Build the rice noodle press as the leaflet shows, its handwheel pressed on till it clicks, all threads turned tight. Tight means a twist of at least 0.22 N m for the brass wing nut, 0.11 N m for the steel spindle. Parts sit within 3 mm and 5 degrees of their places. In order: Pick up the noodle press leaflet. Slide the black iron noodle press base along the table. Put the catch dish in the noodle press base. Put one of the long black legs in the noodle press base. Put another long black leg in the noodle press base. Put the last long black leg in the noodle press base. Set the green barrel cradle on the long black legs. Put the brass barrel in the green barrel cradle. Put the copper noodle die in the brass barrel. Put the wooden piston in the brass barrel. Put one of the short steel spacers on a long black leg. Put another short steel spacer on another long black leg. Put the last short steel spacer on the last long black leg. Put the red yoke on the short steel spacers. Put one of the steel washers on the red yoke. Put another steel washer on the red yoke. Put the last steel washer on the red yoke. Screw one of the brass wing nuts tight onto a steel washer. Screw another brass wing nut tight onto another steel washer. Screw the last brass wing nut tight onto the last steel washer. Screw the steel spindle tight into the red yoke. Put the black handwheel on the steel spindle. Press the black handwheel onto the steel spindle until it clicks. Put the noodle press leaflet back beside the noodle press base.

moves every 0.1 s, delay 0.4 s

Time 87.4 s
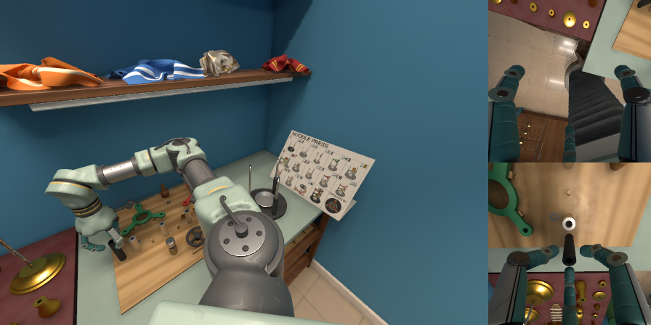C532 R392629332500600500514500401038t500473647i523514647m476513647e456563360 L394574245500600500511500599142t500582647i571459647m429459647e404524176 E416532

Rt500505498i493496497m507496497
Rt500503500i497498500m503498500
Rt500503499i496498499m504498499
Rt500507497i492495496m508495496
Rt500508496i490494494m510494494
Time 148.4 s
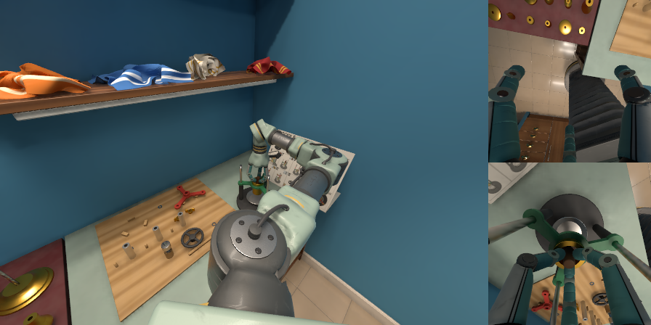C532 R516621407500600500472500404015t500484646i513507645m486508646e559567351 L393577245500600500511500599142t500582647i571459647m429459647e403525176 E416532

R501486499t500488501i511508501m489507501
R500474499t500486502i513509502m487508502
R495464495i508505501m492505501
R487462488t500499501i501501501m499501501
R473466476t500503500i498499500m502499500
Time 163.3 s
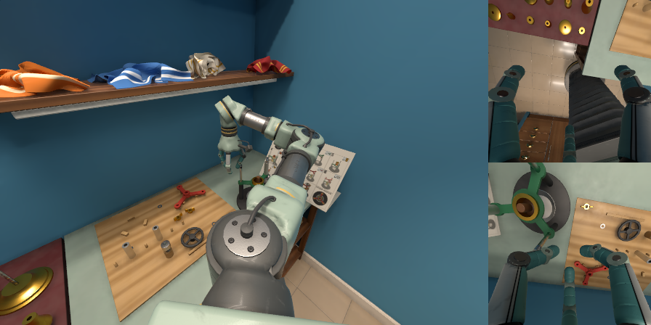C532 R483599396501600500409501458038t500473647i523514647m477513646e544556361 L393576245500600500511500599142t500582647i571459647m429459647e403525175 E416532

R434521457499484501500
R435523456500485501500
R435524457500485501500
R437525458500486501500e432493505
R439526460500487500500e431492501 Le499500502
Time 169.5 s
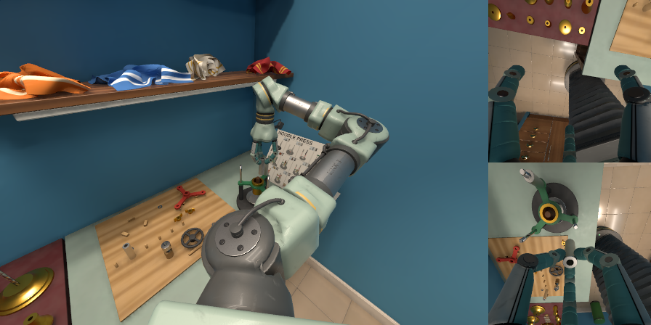C532 R518583387500600500522500402015t500484646i514508646m487508645e568541340 L393577245500600500511500599142t500582647i571459647m429459647e403525176 E416532

hold
R501499498
R502501498
R502503499
R502504499
R501504499
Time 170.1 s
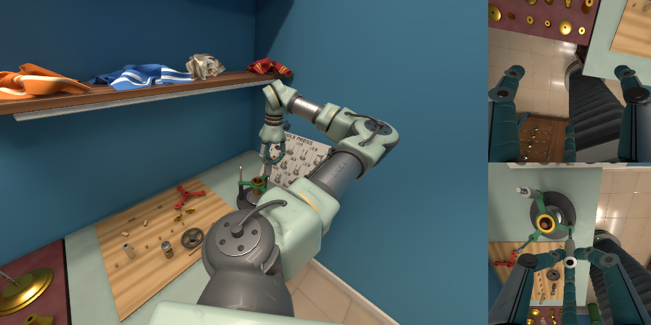C532 R524585389500600500523500403015t500484646i514508646m487508645e570542338 L393577245500600500511500599142t500582647i571459647m429459647e403525175 E416532

R501504499
R501504499
R501504499
R501504498
hold
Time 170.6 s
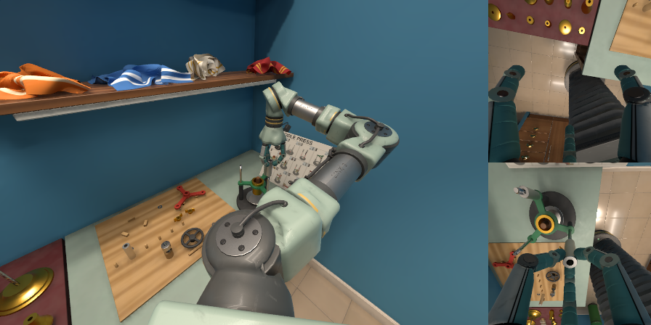C532 R524587389500600500523500403015t500484646i514508646m487508645e570543338 L393577245500600500511500599142t500582647i571459647m429459647e403525175 E416532

hold
hold
R501503499
R501508498t501512494m513494493
R501515498
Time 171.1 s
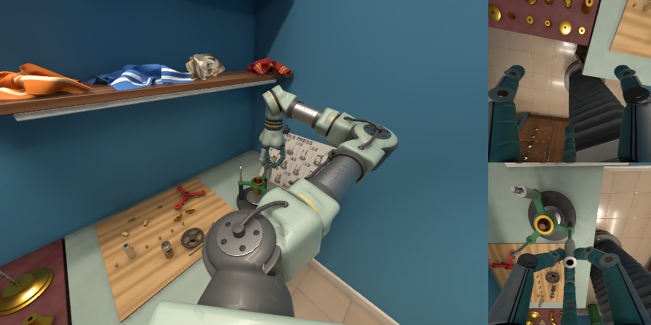C532 R524589389500600500523500403015t500484646i514508646m487508645e571544338 L393577245500600500511500599142t500582647i571459647m429459647e403525175 E416532

R501520498e500518503
R501527499
R500533499
R500535499
R500533499
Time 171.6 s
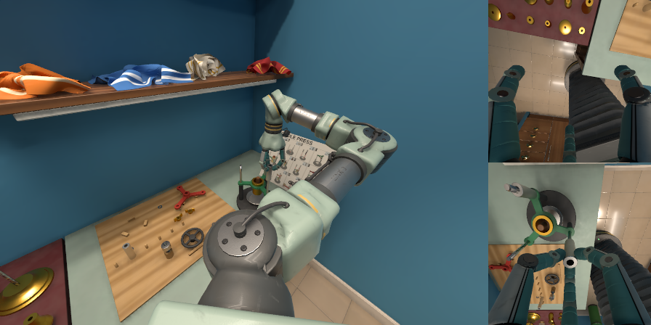C532 R524593389500600500523500403015t500485646i515508646m487508645e571546337 L393577245500600500511500599142t500582647i571459647m429459647e403525176 E416532

R501526498
R501519498
R501510498
hold
hold
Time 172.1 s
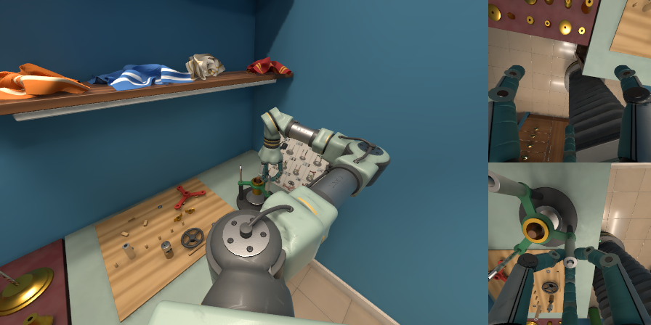C532 R524607389500600500523500403015t500485646i515508646m487508645e572556337 L393577245500600500511500599142t500582647i571459647m429459647e403525175 E416532

Rt501512494i484491491m512492493
hold
R501499499t501509496i488493494m509494495
Rt500503499i496497499m503498499
Rt500499500i501500500m500501500
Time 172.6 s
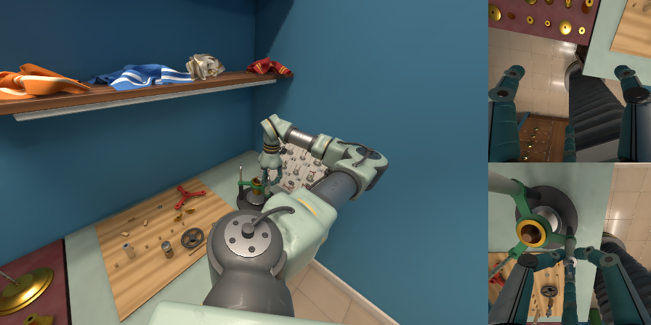C532 R524611389500600500523500403015t500485646i515508646m487508645e572559337 L393577245500600500511500599142t500582647i571459647m429459647e403525176 E416532

Rt500498500i502501500m499502500
Rt500497500i503501500m498502500
Rt500496500i504502500m497502500
Rt500495500i504502500m495502500
Ri503502500
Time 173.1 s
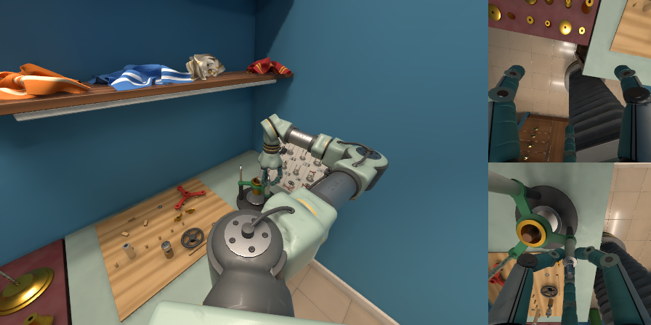C532 R524611389500600500523500403018t500483646i516508646m486508646e572559337 L393577245500600500511500599142t500582647i571459647m429459647e403525176 E416532

Rm497501501
Rt500499500m498501501
R501496499i500501500
R501486499e498495503
R501473499t500496500i503502500m497502500e497486503
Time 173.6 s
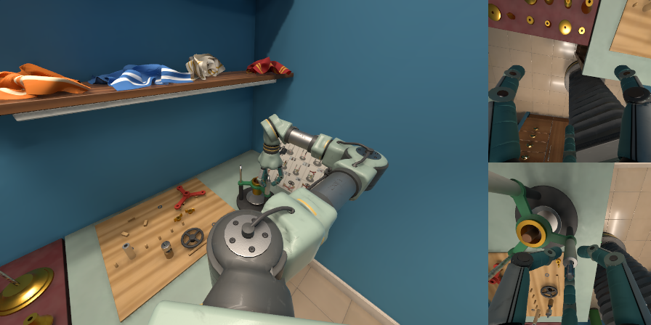C532 R524611389500600500523500403029t500477646i520511646m481511646e572559337 L393577245500600500511500599142t500582647i571459647m429459647e403525176 E416532

R500462498e497478503
R498458497e496473503
R489463494e493480507
R477474489
R458486481
R444497475
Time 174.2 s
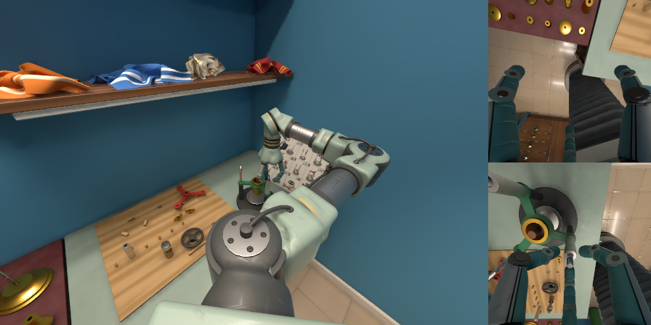C532 R524604389500600500523500403036t500474646i522513646m478513647e572555337 L393576245500600500511500599142t500582647i571459647m429459647e403525175 E416532

R432504470e469514533
R427509468e459518539
R425512466e451521542
R425514466e445518542
R425516466e439516540 Le500500501
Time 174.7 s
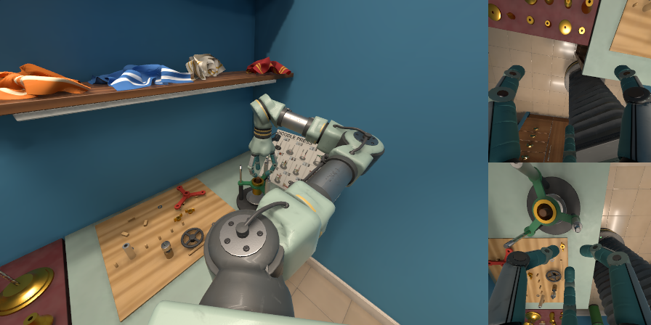C532 R512595384500600500523500403038t500473646i524513646m477513647e567550343 L393577245500600500511500599142t500582647i571459647m429459647e403525176 E416532

R425517467e433513537
R425517467e428509533 Le500501502
R425518467
R426518466
R426518466
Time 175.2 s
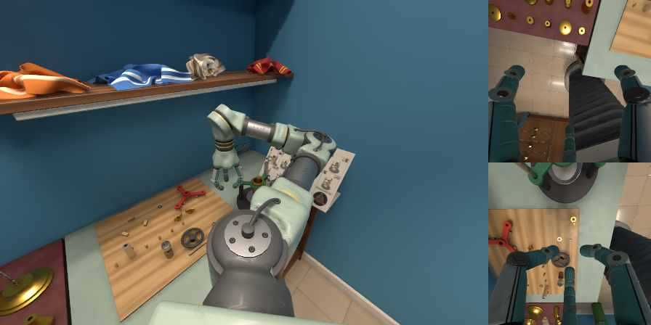C532 R481600371501600500523500403038t500473646i524513646m477513647e548558359 L393577245500600500511500599142t500582647i571459647m429459647e403525176 E416532

R427519466
R426520467
R427521467e417492498
R427523467e417494492
R429524468
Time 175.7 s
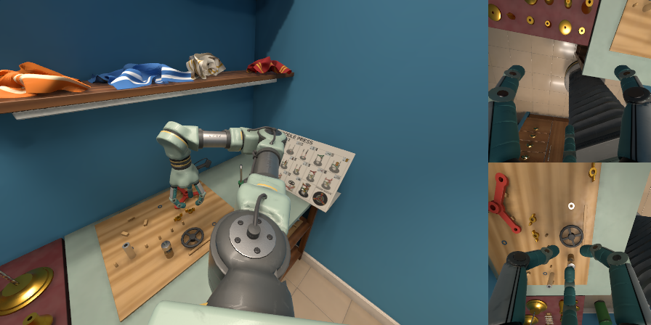C532 R449608357501600500523500403038t500473646i524513646m477513647e517558371 L393576245500600500511500599142t500582647i571459647m429459647e403525175 E416532

R433525470
R442525474
R453525479
R469523485
R482520491
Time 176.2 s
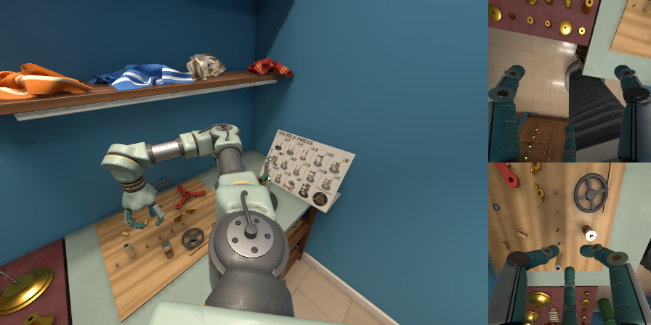C532 R417619344501600500523500403038t500473646i524513646m477513647e482556370 L393577245500600500511500599142t500582647i571459647m429459647e403525175 E416532

R493512495
R498505498
hold
hold
R501509499
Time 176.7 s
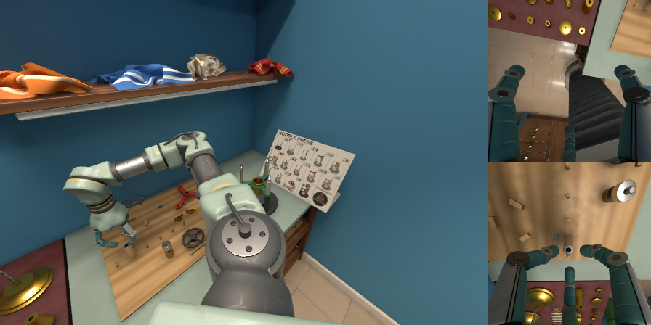C532 R399630336501600500523500403038t500473646i524513646m477513647e463560364 L394577245500600500511500599142t500582647i571459647m429459647e404525176 E416532

R501519500
R502525500
R501522500
R501513499
R501506499
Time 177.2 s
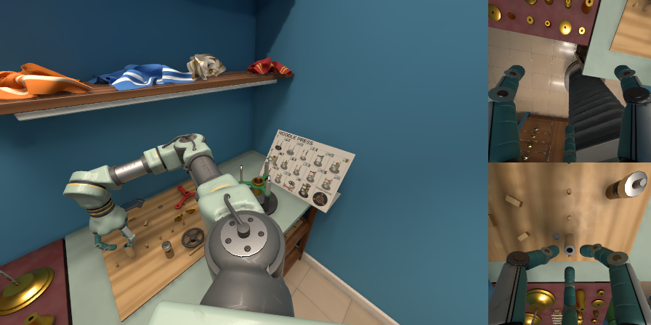C532 R397633335500600500523500403038t500473646i524513646m477513647e461561363 L394577245500600500511500599142t500582647i571459647m429459647e404525176 E416532

hold
Rt500503500i497498500m504498500
Rt500511500i490494500m510494500
Rt500511500i490494500
Rt500502500i497498499m503498499
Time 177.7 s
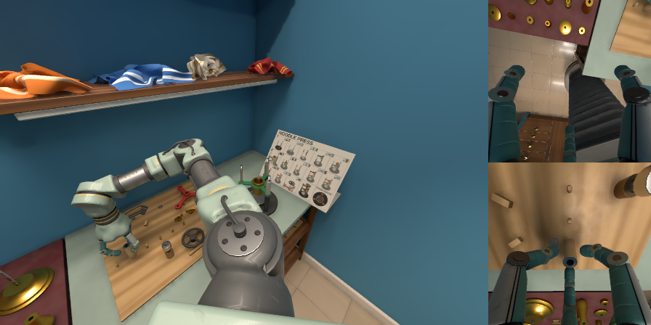C532 R398640335500600500523500403038t500473646i524513646m477513647e461565363 L394577245500600500511500599142t500582647i571459647m429459647e404525176 E416532

Rt500506498i491495496m509495496
Rt500510495i486492492m514492492
R501497499t500513494i484491491m516491491
R501492499i485492492
R501486499t500511495
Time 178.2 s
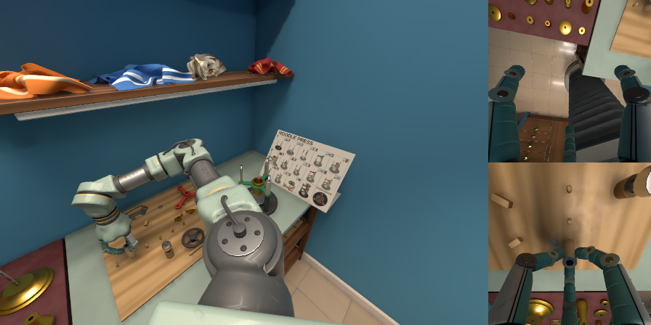C532 R398640336500600500523500403020t500481646i516509646m485509646e461565363 L394577245500600500511500599142t500582647i571459647m429459647e404525176 E416532

R501479499
R501476498
R501480498
hold
hold
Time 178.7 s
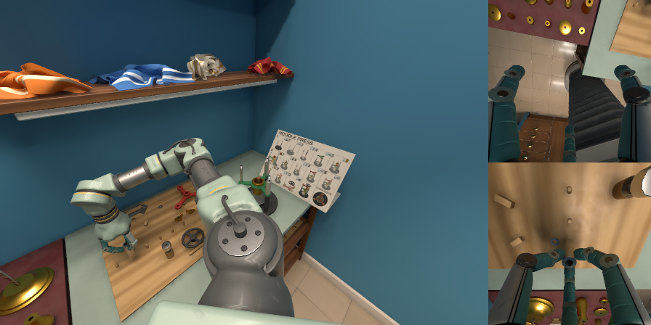C532 R398638336500600500523500403016t500483646i514508645m487507645e461564363 L394577245500600500511500599142t500582647i571459647m429459647e404525176 E416532

R501497499
hold
hold
hold
R508489503
R516480508
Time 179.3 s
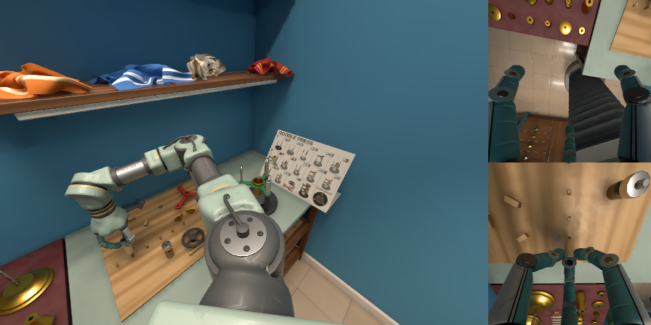C532 R398633335500600500523500403016t500483646i514508645m487507645e462562363 L394577245500600500511500599142t500582647i571459647m429459647e404525176 E416532

R530471517500498500500
R543468524500497500500
R554466531500495500500
R560466535500494500500
R563466538500492499500
R563467539500492499500
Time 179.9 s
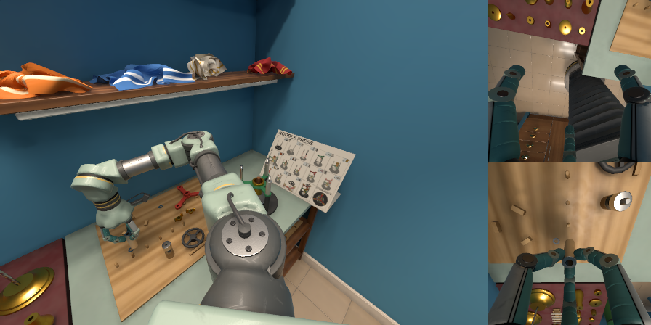C532 R404627339500600500524500403016t500483646i514508645m487507645e467560366 L394577245500600500511500599142t500582647i571459647m429459647e404525176 E416532

R563467539500491499500
R562468539500491500500
R563468540500491500500e560509495
R562469541500491500500e556510493
R562469542500491499500e550508491
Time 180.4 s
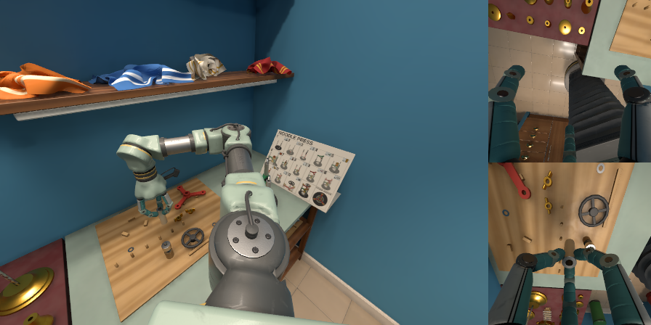C532 R428613355500600500534500406016t500483646i514508645m487507645e494556372 L394577245500600500511500599142t500582647i571459647m429459647e403525175 E416532

R561469542500491499500e547498489 Le500500502
R560468543500491499500i486491492e545486487 Le500500501
R560468544501491499500e542475485
R559468546501490499500
R558469547501491500500
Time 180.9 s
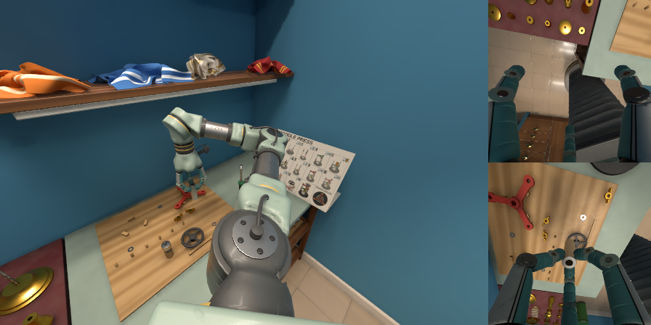C532 R454600372499600499546500411016t500483646i514508645m487507645e521559370 L393576245500600500511500599142t500582647i571459647m429459647e403525175 E416532

R555472546501491500500
R551476544501493500500
R543483539501494499500
R535490533
R524499523
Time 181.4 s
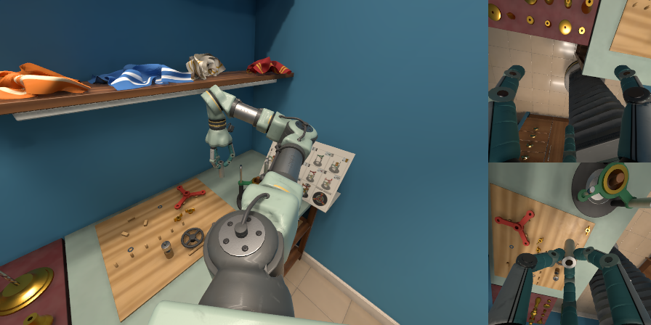C532 R479588392500600499557500418016t500483646i514507645m487507645e539551364 L393577245500600500511500599142t500582647i571459647m429459647e403525175 E416532

R516506514500499500500e500506501
R508507506e499509502
Re498506502
hold
hold
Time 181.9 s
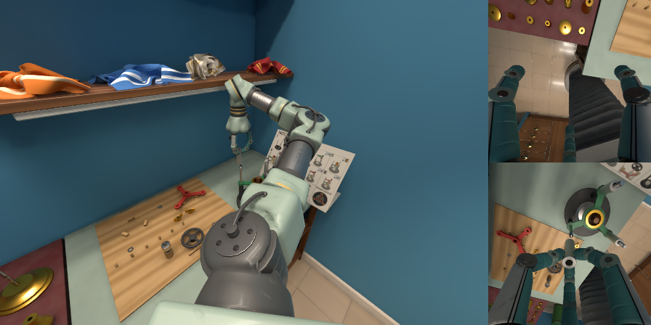C532 R494583407500600500562500421016t500483646i514507645m487507645e544543360 L393577245500600500511500599142t500582647i571459647m429459647e403525175 E416532

hold
R501498499
R501500499
R501502499
R501504499
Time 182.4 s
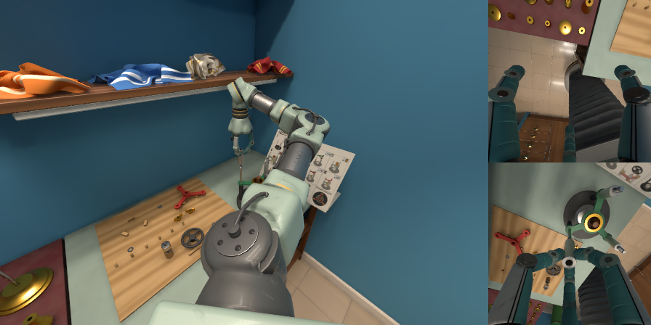C532 R496585408500600500562500422016t500483646i514507645m487507645e544544360 L393577245500600500511500599142t500582647i571459647m429459647e403525175 E416532

R501504499
R501504499
R501504498
R501504498
R501503498
hold
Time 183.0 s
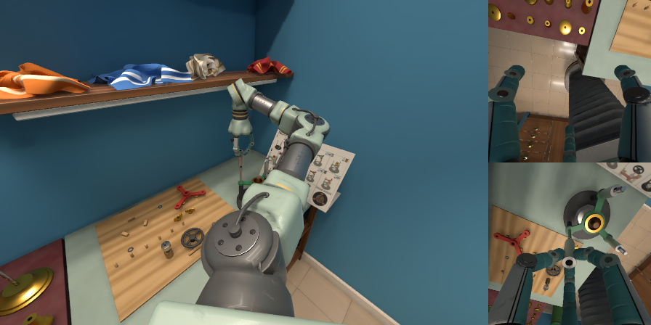C532 R496587408500600500562500422016t500483646i514507645m487507645e544545360 L393577245500600500511500599142t500582647i571459647m429459647e403525175 E416532

R501500499
hold
hold
hold
R501502498
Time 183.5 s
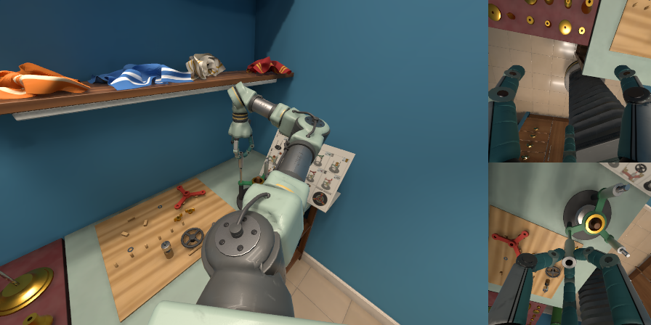C532 R496589408500600500562500422016t500483646i514507645m487507645e545547360 L393577245500600500511500599142t500582647i571459647m429459647e403525175 E416532

R501508498
R501514498
R502520498
R502527498
R501533499e501521501
R501535499e501524501
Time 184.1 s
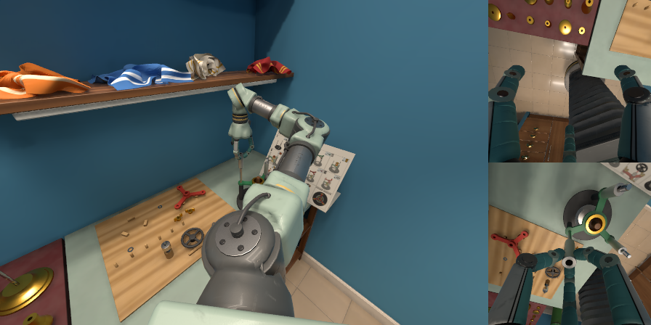C532 R496591408500600500562500422016t500483646i514507645m487507645e545547360 L393577245500600500511500599142t500582647i571459647m429459647e403525175 E416532

R500533499
R501526498
R501518498
R501509498
hold
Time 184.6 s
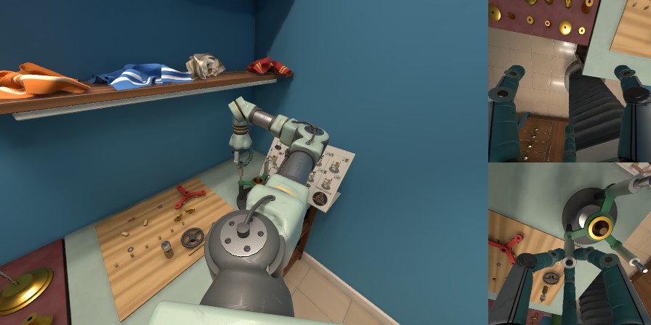C532 R496603408500600500562500422016t500483646i514507645m487507645e546554360 L393577245500600500511500599142t500582647i571459647m429459647e403525175 E416532

hold
hold
R501498499t500508496i489493494m511495494
Rt500503499i496498498m504498498
Rt500499500i501500500m499500500
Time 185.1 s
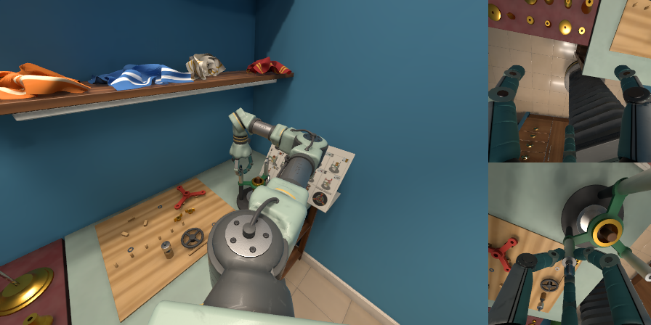C532 R496611408500600500562500422016t500483646i514507645m487507645e547559359 L393577245500600500511500599142t500582647i571459647m429459647e403525175 E416532

Rt500498500i502501500m498501500
Rt500497500i502501500m497501500
Rt500496500i503502500m497502500
Rt500498500
Rt500498500i503502500m497502500
R501496499t500498500
R501486499m497502501
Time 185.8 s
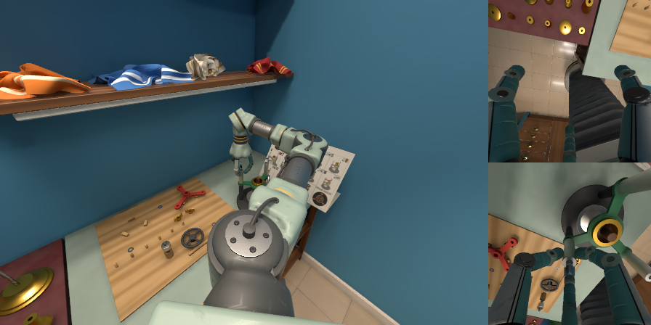C532 R496611408500600500562500422022t500480646i516509646m484509646e547559359 L393577245500600500511500599142t500582647i571459647m429459647e403525175 E416532

R501473499t500495501i504503501m495503501
R500461498t500491501i508505501m492505501
R499457497e495480502
R492464493500502500500e491486504
R483478489500505500500
R468498486500512500500
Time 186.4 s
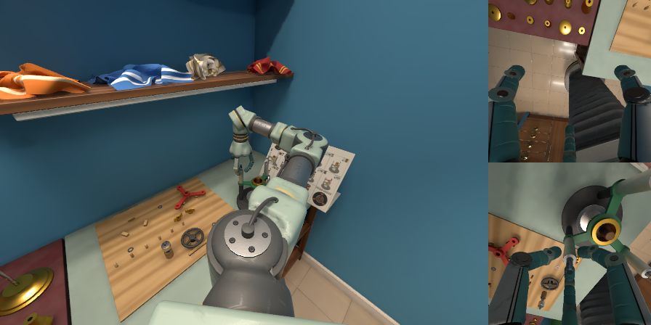C532 R496608408500600500562500422032t500476646i520511646m479512646e547557359 L393577245500600500511500599142t500582647i571459647m429459647e403525175 E416532

R455514485500520500500
R441527490500527500500
R433535496500531500500
R427538503500533500500
R425538507501534500500
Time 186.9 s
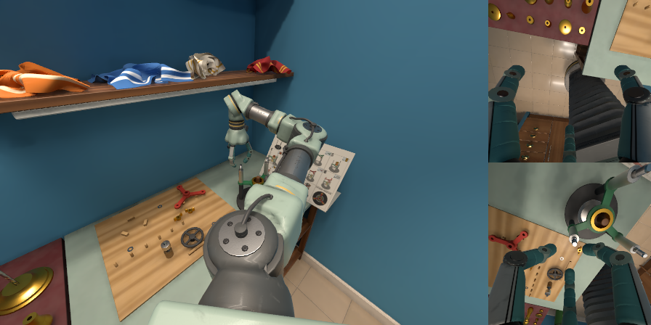C532 R491595405500600500558500419047t500468647i527516647m473516647e544551361 L393576245500600500511500599142t500582647i571459647m429459647e403525176 E416532

R425538510501533500500
R427539511501532501500
R430541512501529501500e422497506
R435543512501526501500e421497501
R446542511501520501500e426501496 Le499499503
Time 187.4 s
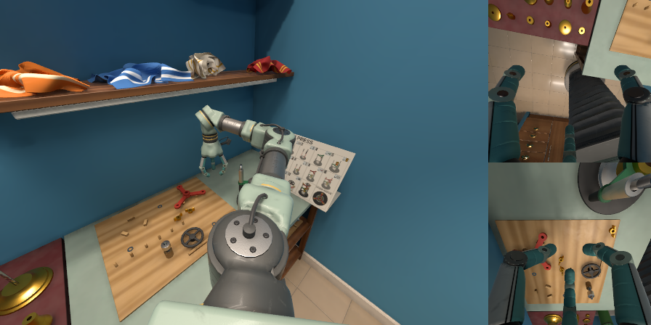C532 R463610404501600499519499402048t500468647i528516647m473516647e523558369 L393576245500600500511500599142t500582647i571459647m429459647e403525175 E416532

R458540509501513501500
R474533506501507501500
R486525503
R495515501
R499506499
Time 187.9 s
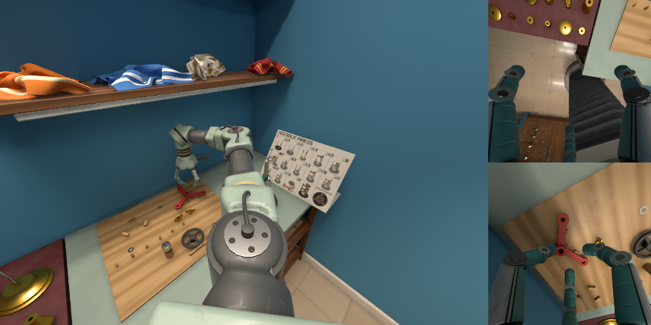C532 R434629410501600499478500402048t500468647i528516647m473516647e492559372 L393577245500600500511500599142t500582647i571459647m429459647e403526175 E416532

hold
hold
hold
R502507498
R502516498
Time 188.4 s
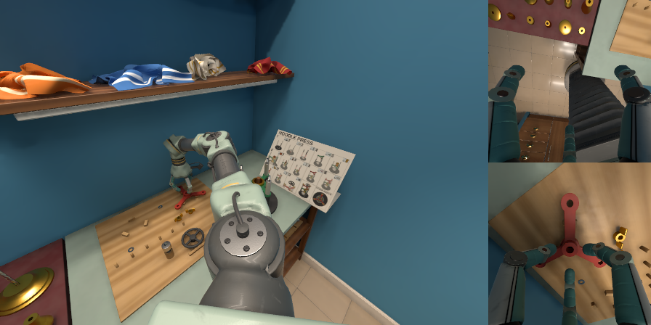C532 R426640412500600500472500404048t500468647i528516647m473516647e481562370 L394577245500600500511500599142t500582647i571459647m429459647e403525175 E416532

R502521498
R501518499
R502511499
hold
hold
Rt500505500i496498500m504497500
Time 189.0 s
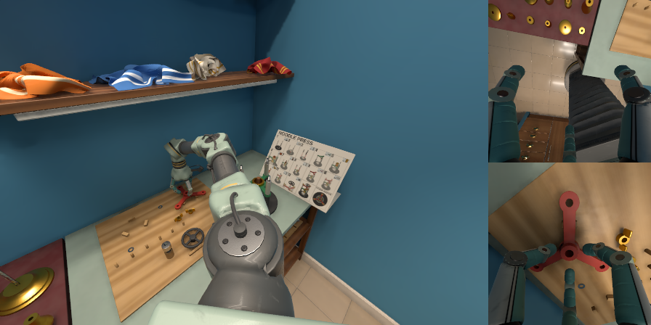C532 R426643412500600500472500404048t500468647i528516647m473516647e480564369 L393577245500600500511500599142t500582647i571459647m429459647e403525175 E416532

R501498498t500510500i492496500m508495500
Rt500506498i493496498m507496498
Rt500503500i497498500m503498500
Rt500502500i498498500m502499500
Rt500507498i492495497m508495497
